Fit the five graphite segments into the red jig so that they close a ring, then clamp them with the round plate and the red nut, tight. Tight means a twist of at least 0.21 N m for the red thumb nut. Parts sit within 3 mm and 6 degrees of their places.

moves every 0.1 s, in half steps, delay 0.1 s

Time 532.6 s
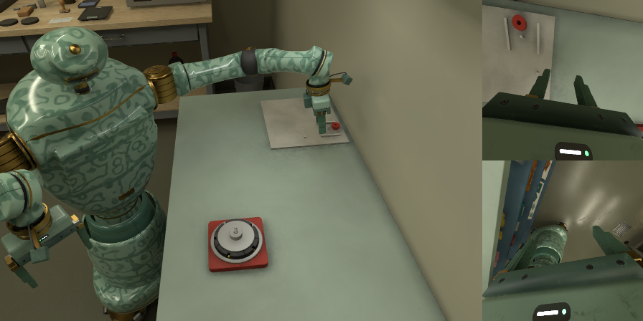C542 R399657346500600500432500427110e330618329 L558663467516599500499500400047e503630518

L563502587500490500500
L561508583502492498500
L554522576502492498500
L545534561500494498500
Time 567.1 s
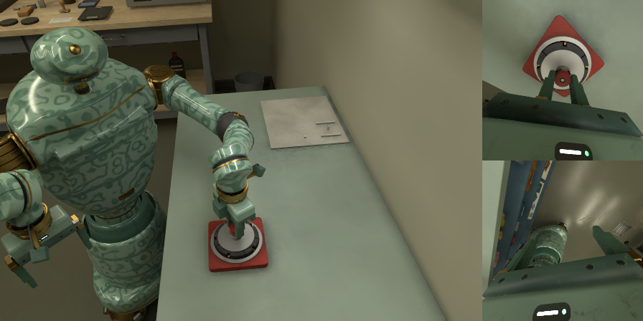C542 R399657346500600499432500427110e330618329 L490672375500600500554500416028e488643442

hold
L498500500500498500500
L496500500500474500500
L498498500500430500500
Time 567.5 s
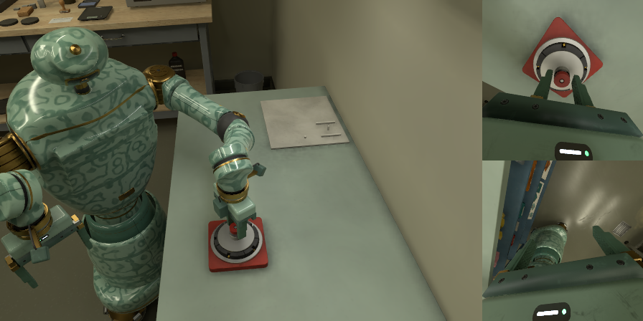C542 R399657346500600499432500427110e330618329 L490671375500600500554500416038e488643442

L498498500498400500500
L498498502498392500500
L500498502500392502500
L500498502500390502500
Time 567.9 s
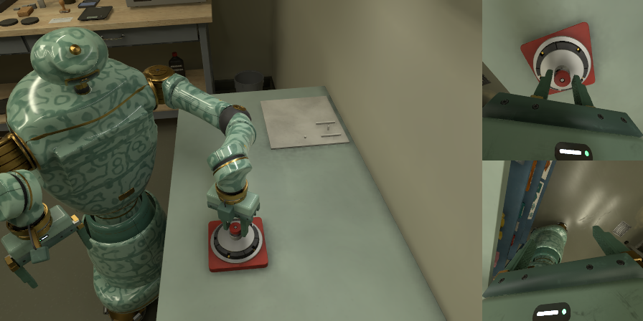C542 R399657346500600500432500427110e330618329 L490671375501600500594499466038e490638444

L498498502498390500500
L498498500498392500500
L498498500500390502500
L500498502500390502500
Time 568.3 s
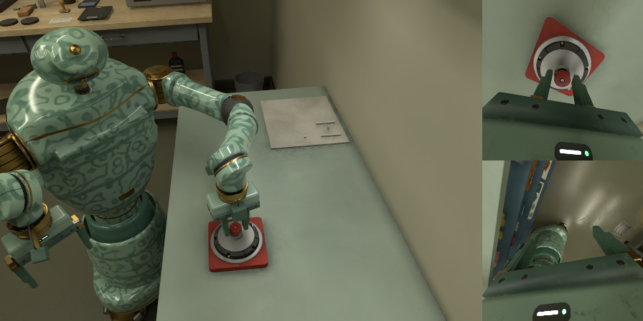C542 R399657346500600499432500427110e330618329 L490671375500600500588500547038e492631446

L500498502500390500500
L498498502500390500500
L498498500500392500500
L500498500500392500500
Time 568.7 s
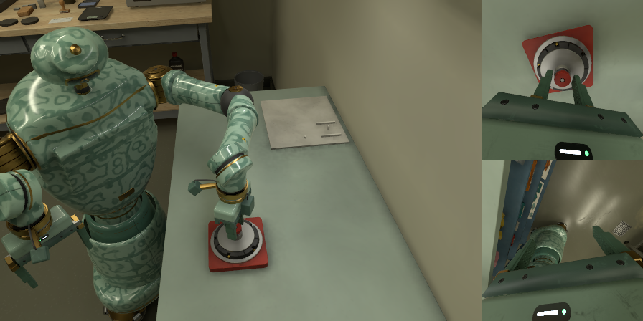C542 R399657346500600499432500427110e330618329 L490671375500600500524500597038e492625447

L500498502500392500500
L498498502500392500500
L498498502500390500500
L500498500500390500500
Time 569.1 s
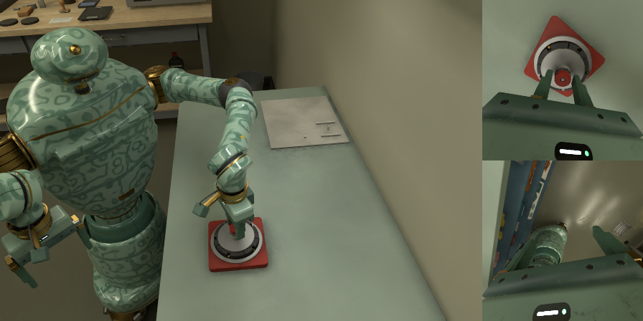C542 R399657346500600499432500427110e330618329 L490671375500600500445500584038e491619447

L500498500498392500500
L498498502498392500500
L498498502500392502500
L498500500500390502500
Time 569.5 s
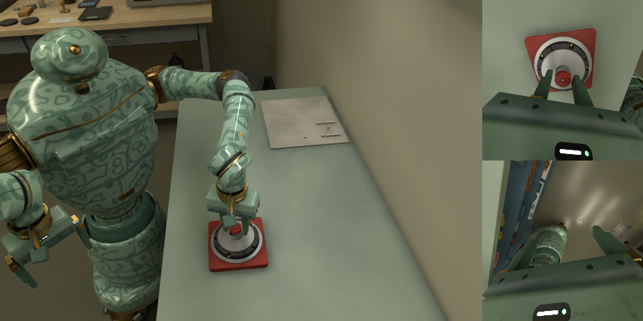C542 R399657346500600500432500427110e330618329 L490671375501600500401501516038e489613447

L498500500500390500500
L500498502500390500500e494486502
L500496502500416500500e502504500
L500498502500460500500
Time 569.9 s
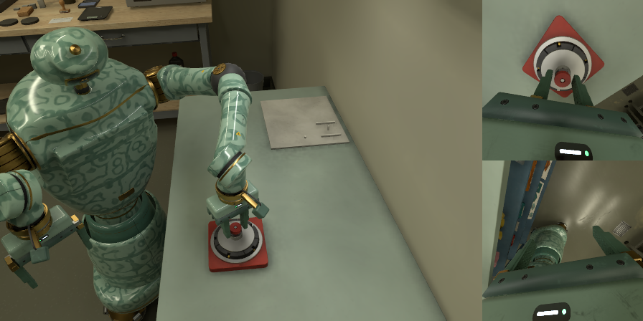C542 R399657346500600500432500427110e330618329 L490671375500600500422500437038e487609447

hold
hold
hold
L500498500500500500480
hold
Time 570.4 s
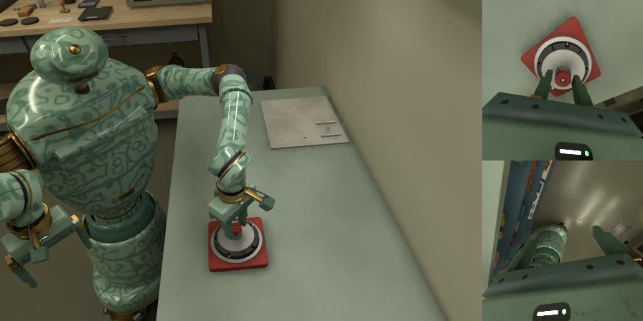C542 R399657346500600499432500427110e330618329 L490671375500600500434500424038e488609447

hold
L500500502
L500500502500522500500
L500500502500562500500
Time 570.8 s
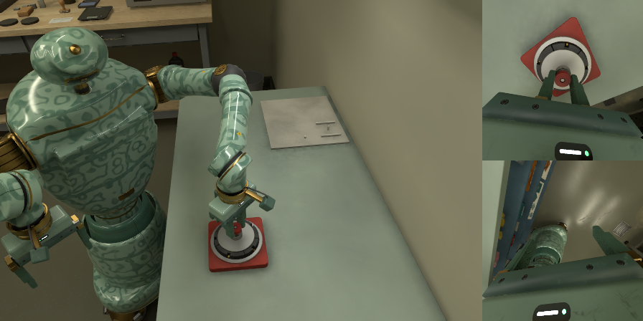C542 R399657346500600500432500427110e330618329 L490671374500600500435500424029e487609447

L500500502500590500500
L500500502500598500500
L500500502500600500500
L500500502500600500500
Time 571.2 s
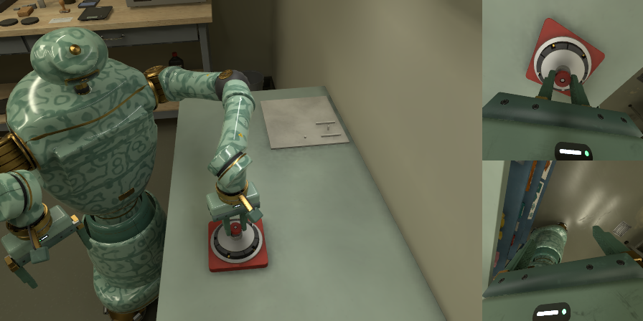C542 R399657346500600500432500427110e330618329 L490671374500600500404500473029e490615447

L500500502500600500500e506522502
L500500502500598500500
L500498502500598500500
L500498502500600500500
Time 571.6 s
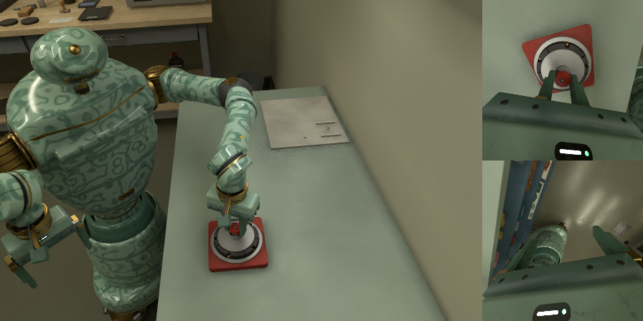C542 R399657346500600500432500427110e330618329 L490671375500600500411500547029e491620447

L500498502500600500500
L500498502500598500500
L500498502500598500500
L500498500500598500500
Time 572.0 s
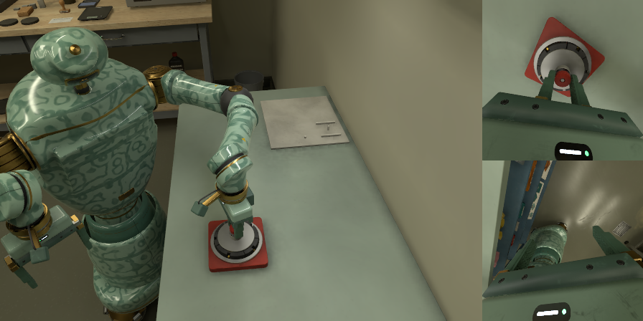C542 R399657346500600500432500427110e330618329 L490671375500600500468500595029e492626446

L500498500500598500500
L500498500498598498500
L500498500498600498500
L500498500500600500500
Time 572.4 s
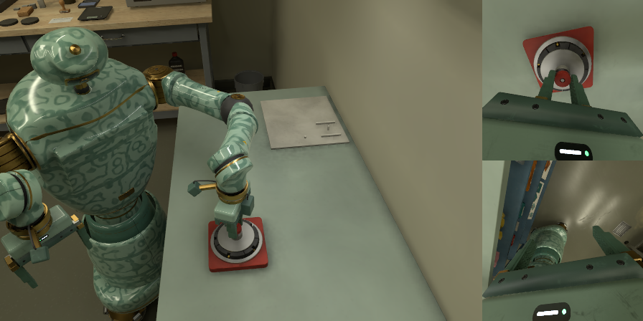C542 R399657346500600500432500427110e330618329 L490671375500600500540500591029e491632445

L500498500500590500500
L502498500498570500500
L502498500498558498500
L502498500498556498500
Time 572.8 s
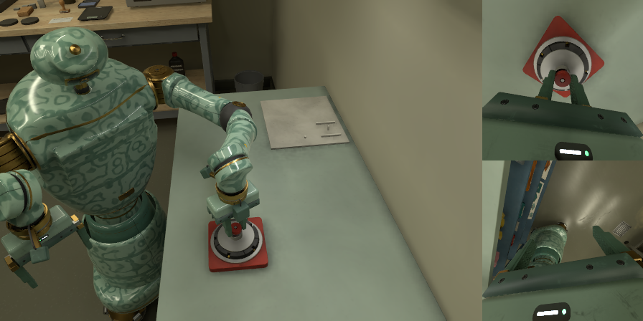C542 R399657346500600500432500427110e330618329 L490672375500600500588500548029e490637444

L500498500500556500500
L500498500500556500500e498504498
L500498500500556500500
L500498500500556498500e500500500
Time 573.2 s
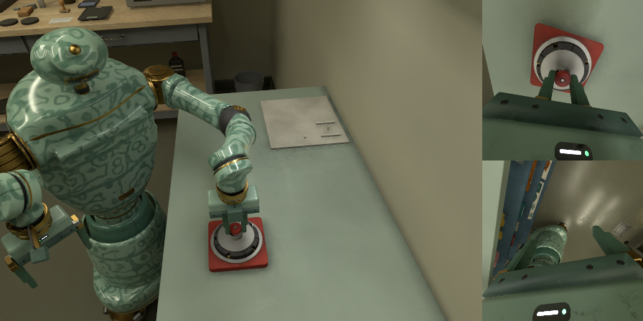C542 R399657346500600500432500427110e330618329 L490672375500600500600500508029e490639443

L500498502500556498500e502494504
L500498502500556500500
L502498502500556500500
L502498502500556500500
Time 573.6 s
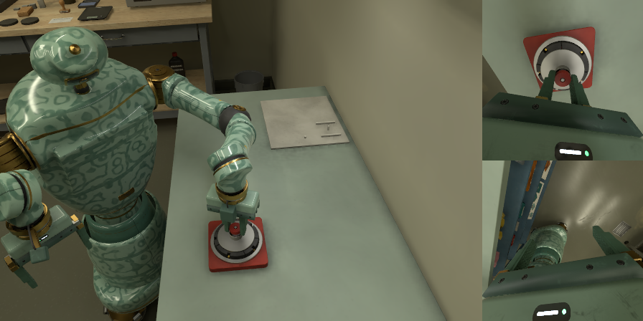C542 R399657346500600499432500427110e330618329 L490672375500600500595500467028e490639443

L502498502500544498500
L502498502500524498500
hold
hold
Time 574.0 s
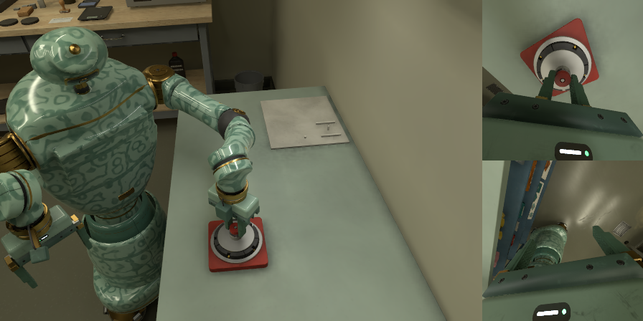C542 R399657346500600499432500427110e330618329 L490672375500600500581500441028e489641443

L500498500500502500531
hold
L500498500
hold
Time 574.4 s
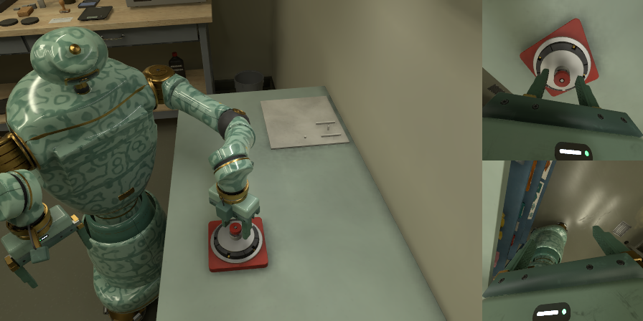C542 R399657346500600499432500427110e330618329 L490672375500600500580500441060e489641443

L498494500
L498474500
L498450502
L498430502
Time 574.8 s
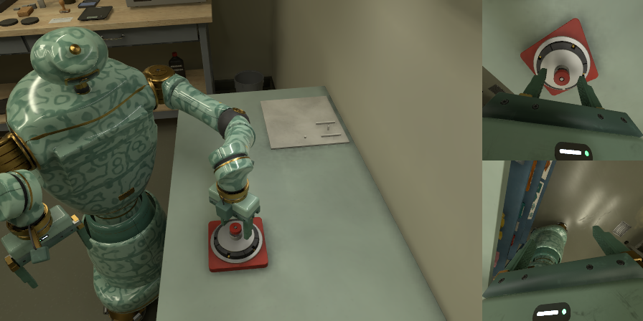C542 R399657346500600500432500427110e330618329 L490669374500600500580500440059e489639442

L498418502
L498414502
L498418502
L498432500e484436499
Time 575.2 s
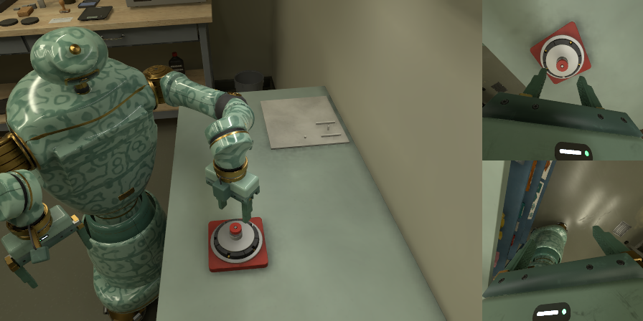C542 R399657346500600499432500427110e330618329 L490653375500600500580500440059e488625441

L498448500
L498470502
L500490502
hold
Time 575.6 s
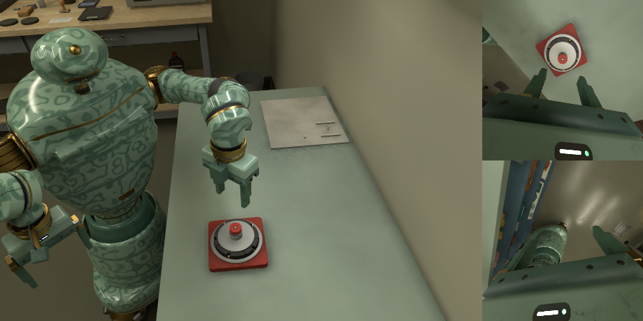C542 R399657346500600500432500427110e330618329 L490641375500600500580500440059e485615441

hold
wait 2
L498500500
hold
hold
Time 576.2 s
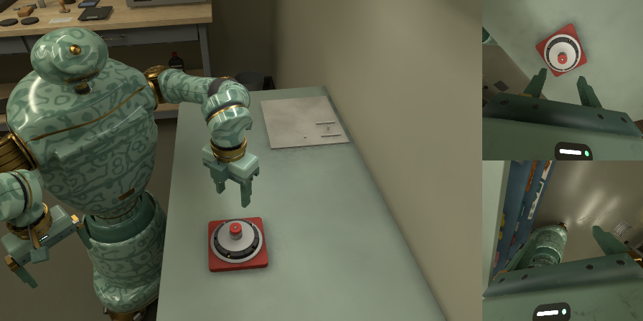C542 R399657346500600499432500427110e330618329 L490642375500600500580500440059e485615441

hold
hold
hold
hold
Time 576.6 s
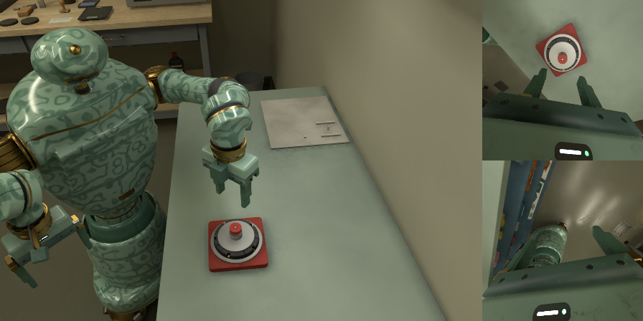C542 R399657346500600499432500427110e330618329 L490642375500600500580500440059e485615441

hold
hold
hold
hold
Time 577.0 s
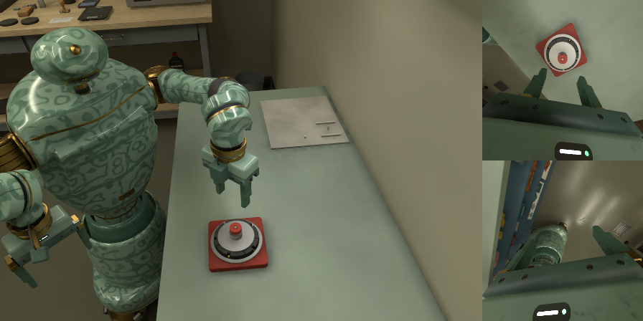C542 R399657346500600500432500427110e330618329 L490642375500600500580500440059e485615441

done
